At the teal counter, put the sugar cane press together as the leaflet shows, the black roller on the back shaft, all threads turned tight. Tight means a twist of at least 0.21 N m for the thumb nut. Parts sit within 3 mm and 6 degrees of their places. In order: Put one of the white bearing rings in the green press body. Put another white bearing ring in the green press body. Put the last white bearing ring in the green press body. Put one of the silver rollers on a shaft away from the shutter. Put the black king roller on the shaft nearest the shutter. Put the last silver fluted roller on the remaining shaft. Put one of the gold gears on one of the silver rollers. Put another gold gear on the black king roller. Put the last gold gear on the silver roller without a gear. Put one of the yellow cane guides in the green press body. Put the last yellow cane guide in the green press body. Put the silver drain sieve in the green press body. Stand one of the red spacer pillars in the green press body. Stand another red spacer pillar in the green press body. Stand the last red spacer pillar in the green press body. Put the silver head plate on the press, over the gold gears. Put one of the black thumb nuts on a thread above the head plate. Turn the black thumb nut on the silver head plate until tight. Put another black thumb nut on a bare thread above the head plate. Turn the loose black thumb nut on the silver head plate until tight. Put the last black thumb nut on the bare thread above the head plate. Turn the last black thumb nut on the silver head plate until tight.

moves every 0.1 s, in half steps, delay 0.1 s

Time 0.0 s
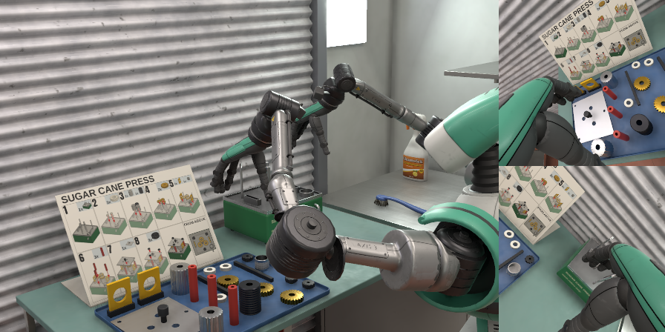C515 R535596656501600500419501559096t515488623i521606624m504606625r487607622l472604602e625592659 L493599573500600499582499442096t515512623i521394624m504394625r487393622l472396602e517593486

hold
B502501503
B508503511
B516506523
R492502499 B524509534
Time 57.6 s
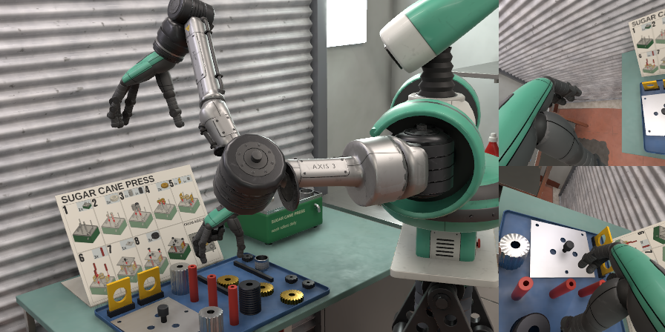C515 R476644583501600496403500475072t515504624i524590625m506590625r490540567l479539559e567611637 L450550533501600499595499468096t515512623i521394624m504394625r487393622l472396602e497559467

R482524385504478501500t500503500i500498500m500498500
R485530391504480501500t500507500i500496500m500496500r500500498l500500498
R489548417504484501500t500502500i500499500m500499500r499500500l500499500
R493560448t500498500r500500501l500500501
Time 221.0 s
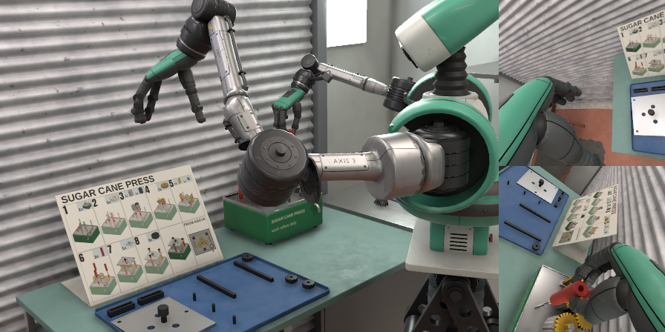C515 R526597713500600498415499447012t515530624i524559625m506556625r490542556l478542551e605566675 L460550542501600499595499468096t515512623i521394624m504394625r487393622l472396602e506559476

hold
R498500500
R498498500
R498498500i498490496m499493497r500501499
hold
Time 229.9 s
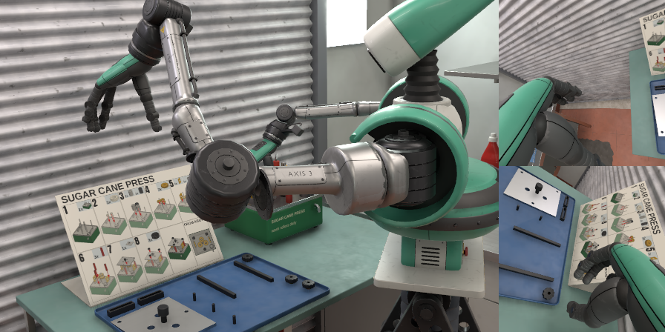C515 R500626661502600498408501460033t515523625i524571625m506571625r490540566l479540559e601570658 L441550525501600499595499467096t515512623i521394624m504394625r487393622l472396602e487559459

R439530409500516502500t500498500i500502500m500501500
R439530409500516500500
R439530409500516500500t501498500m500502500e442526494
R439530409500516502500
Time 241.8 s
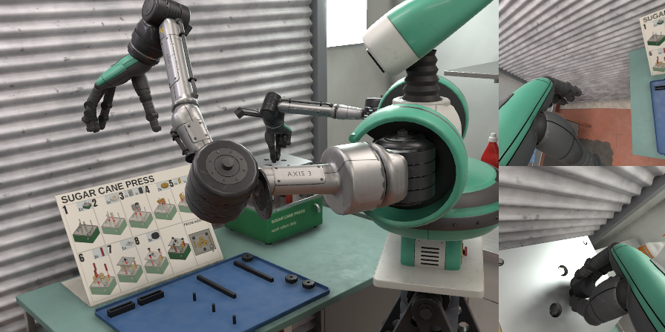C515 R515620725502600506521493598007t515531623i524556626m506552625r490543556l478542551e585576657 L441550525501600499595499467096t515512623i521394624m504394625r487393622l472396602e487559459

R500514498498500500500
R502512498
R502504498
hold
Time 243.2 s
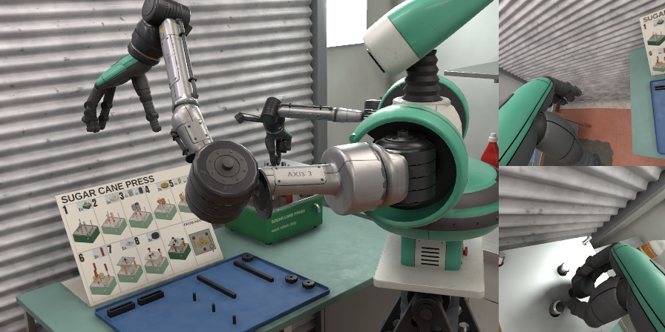C515 R515623725502600505521494598024t515524624i523564626m506562625r490542557l478541551e585577657 L441550525501600499595499467096t515512623i521394624m504394625r487393622l472396602e487559459

Rt500497501i500507500r500499504l501499504
Rt500502500l501498504
Ri500498500r501498503l501498503
Rr500498503l501499503
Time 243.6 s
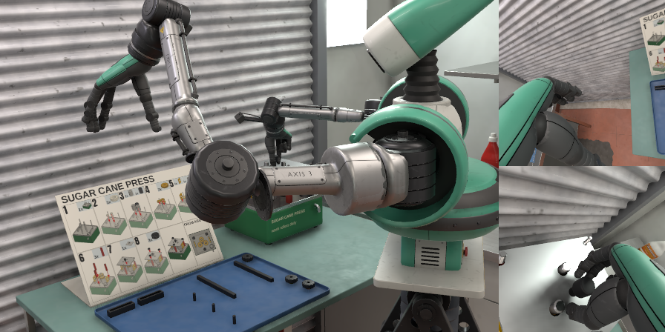C515 R515623725502600505520494598034t515522624i523572625m506570626r490541561l479539556e585577657 L441550525501600499595499467096t515512623i521394624m504394625r487393622l472396602e487559459

Rt500501500r500499503
Rr500500502
R500498500l500501501
Rr500501501
R500498500r500501501
R500496500l500500501
R502482500r500500501
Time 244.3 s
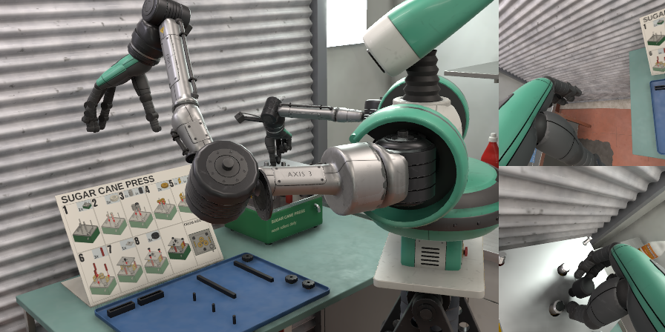C515 R515623725502600505520494598033t515523624i523571625m506570626r490540565l479539559e585576657 L441550525501600499595499467096t515512623i521394624m504394625r487393622l472396602e487559459

R502464500
R500446500
R500436500
R500442498
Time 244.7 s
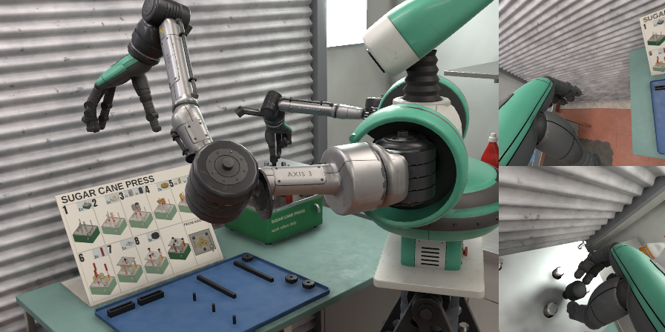C515 R515615725501600505520494598033t515523624i523571625m506570626r490540566l479539560e585574657 L441550525501600499595499467096t515512623i521394624m504394625r487393622l472396602e487559459

R502458498
R500478500
hold
hold
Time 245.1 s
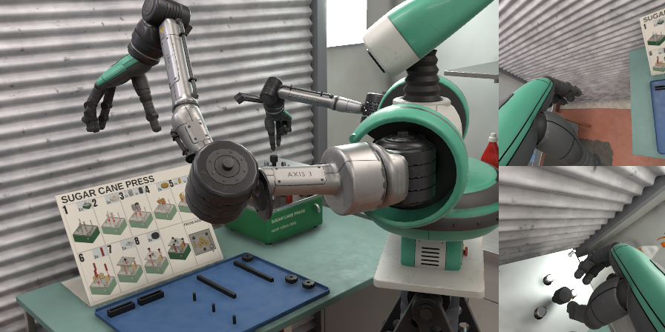C515 R515608725502600505520494598033t515523624i523571625m506570626r490540566l479539560e585573657 L441550525501600499595499467096t515512623i521394624m504394625r487393622l472396602e487559459

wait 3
R500500500
hold
R500502500
hold
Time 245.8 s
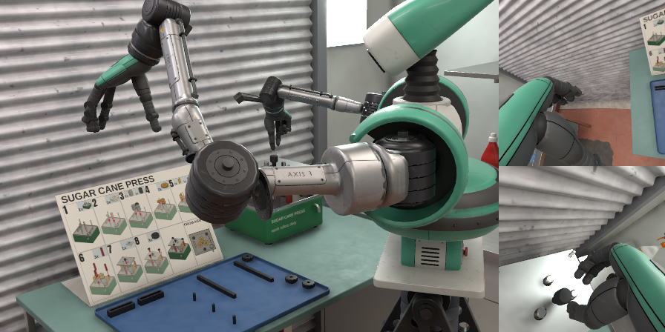C515 R515608725502600505520494598033t515523624i523571625m506570626r490540566l479539560e584573657 L441550525501600499595499467096t515512623i521394624m504394625r487393622l472396602e487559459

R500500500
hold
B500500501
B497498506
B492492516
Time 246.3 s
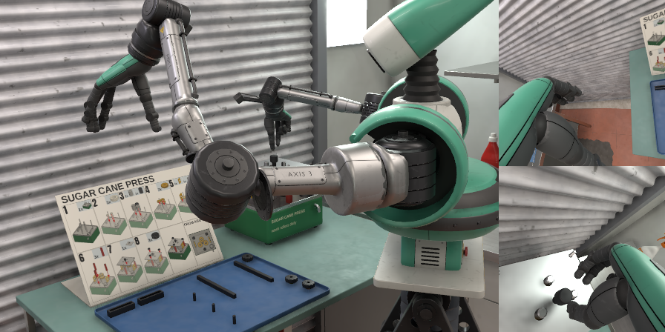C515 R514608725502600505519494598033t515523624i523571625m506570626r490540566l479539560e584573658 L441550524501600499595499468096t515512623i521394624m504394625r487393622l472396602e488559459

B486485529
B482479541
B477473551
B473468559
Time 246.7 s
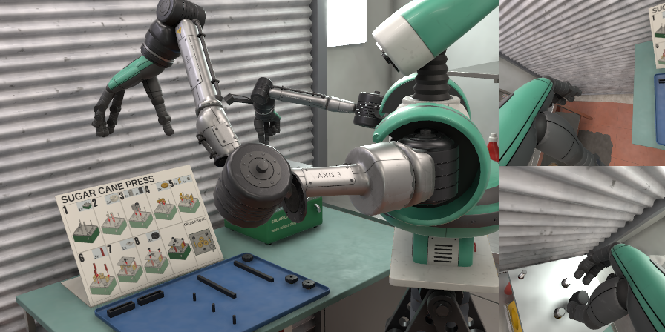C515 R503608722501600506509494599033t515523624i523571625m506570626r490540566l479539560e580573663 L451550514501600500598499478096t515512623i521394624m504394625r487393622l472396602e505559455

B470465565
B470464569
B469463570
B470464569
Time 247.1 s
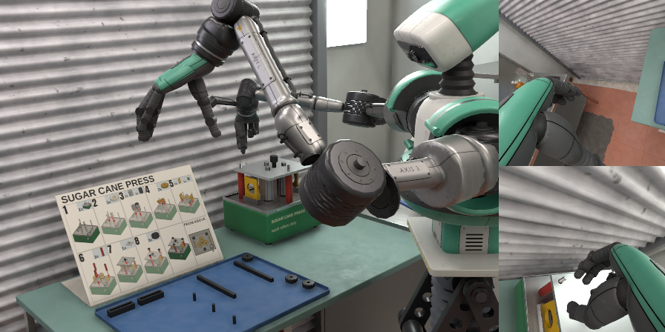C515 R488608716500600506492494600033t515523624i523571625m506570626r490540566l479539560e574573669 L471550503501600500600499494096t515512623i521394624m504394625r487393622l472396602e528559453

B471466565
B474469559
B476473550
B481479540
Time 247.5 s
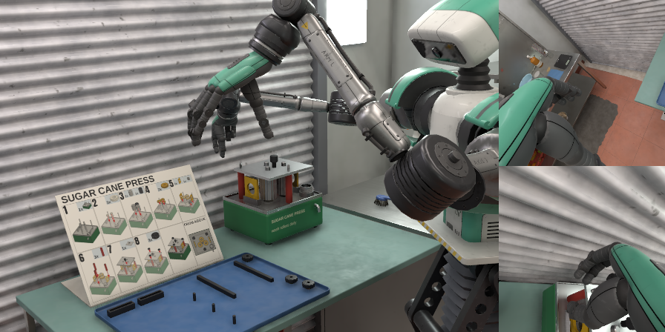C515 R470608706499600506474494596033t515523624i523571625m506570626r490540566l479539560e562573677 L494550494501600500599499514096t515512623i521394624m504394625r487393622l472396602e565559456

B486485529
B493492516
hold
hold
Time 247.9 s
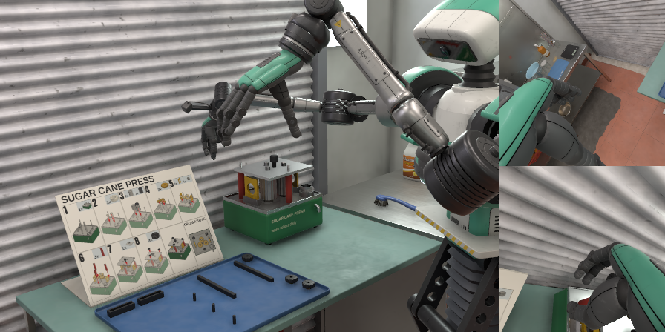C515 R466608703499600505468494595033t515523624i523571625m506570626r490540566l479539560e559573678 L501550492501600500598499519096t515512623i521394624m504394625r487393622l472396602e574559458

hold
hold
hold
hold
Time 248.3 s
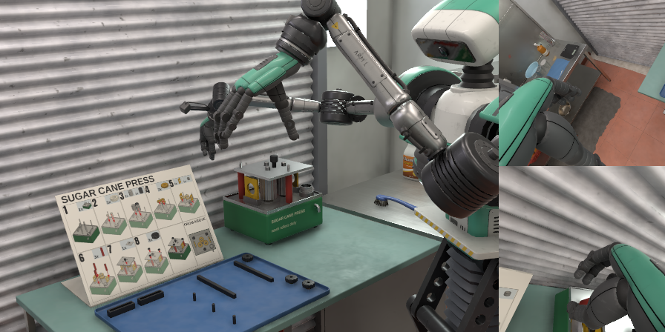C515 R465608702499600506468494595033t515523624i523571625m506570626r490540566l479539560e559573678 L501550492501600500598499519096t515512623i521394624m504394625r487393622l472396602e574559458

hold
hold
hold
R508494488
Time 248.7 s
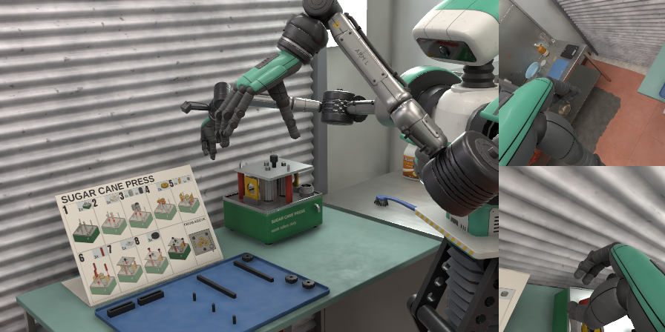C515 R465608702499600506468494595033t515523624i523571625m506570626r490540566l479539560e559573678 L501550492501600500598499519096t515512623i521394624m504394625r487393622l472396602e574559458

R518492476500498500500t500499500i500501500m500501500
R533510458500496500500
R544538439498494498500m500502500
R554556425498494498500t500499500
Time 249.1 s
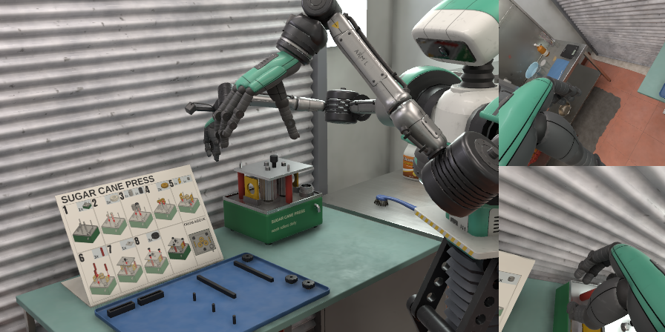C515 R471611695498600505466494594034t515522624i523572625m506571626r490540566l479539560e565573682 L501550492501600500598499519096t515512623i521394624m504394625r487393622l472396602e574559458

R555560423498494498500t500499500i500501500
R555562421498494498500
R555562421496492499500t500498500i500502500m500501500
R555562421498492498500
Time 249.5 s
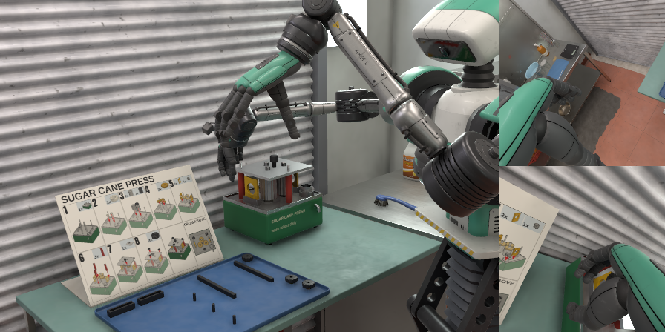C515 R482623679498600504462495592036t515521624i523573625m506572626r490540566l479539560e572573686 L501550492501600500598499519096t515512623i521394624m504394625r487393622l472396602e574559458

R555562423498494498500m500502500
R555562421498494498500
R553560423498494498500t501499500i500501500
R553560423498492498500
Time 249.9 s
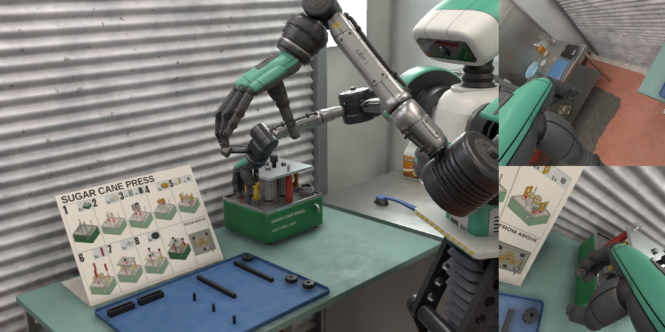C515 R493635663498600504457496590039t515520624i523574625m506574626r490540566l479539560e574574687 L501550492501600500598499519096t515512623i521394624m504394625r487393622l472396602e574559458

R553560423496492499500t500498500i500501500m500501500
R555562421496494499500
R555560423498494498500i500501500e485528486
R553560423500494498500
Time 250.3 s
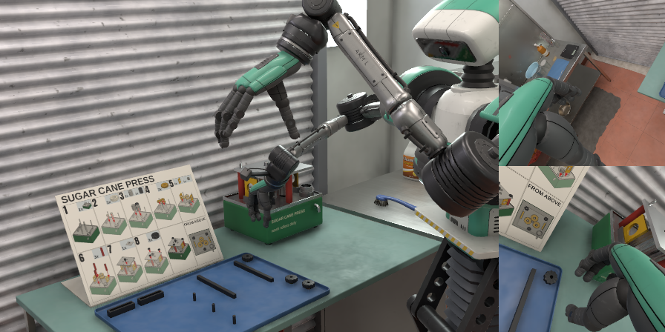C515 R504648647499600502453498588042t515518624i523575625m506575626r490540566l479539560e573579685 L501550492501600500598499519096t515512623i521394624m504394625r487393622l472396602e574559458

R553560423498492498500t500499500i500502500m500501499
R555562421498492498500i500501500
R554560425498494498500t500499500i500501500m500502500
R544560437498496498500
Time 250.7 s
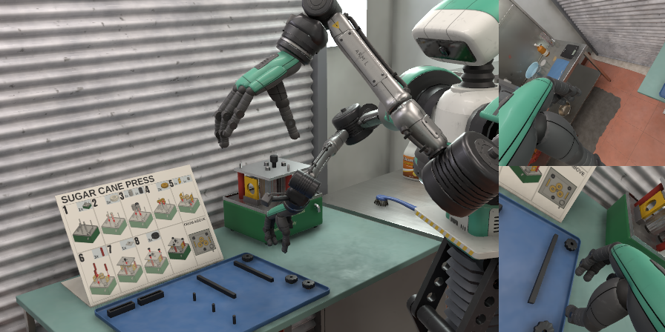C515 R515660632500600501449499586044t515517624i523576625m506576625r490540566l479539560e570589680 L501550492501600500598499519096t515512623i521394624m504394625r487393622l472396602e574559458

R532558454498496498500
R518538474
R506514491500498500500
hold
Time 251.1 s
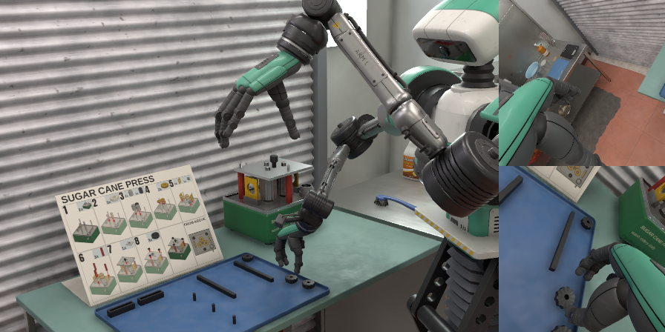C515 R520668626500600500447500585045t515517624i523576625m506577625r490540566l479539560e569595677 L501550492501600500598499519096t515512623i521394624m504394625r487393622l472396602e574559458

R500498500
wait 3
R500500502
hold
hold
R500498500
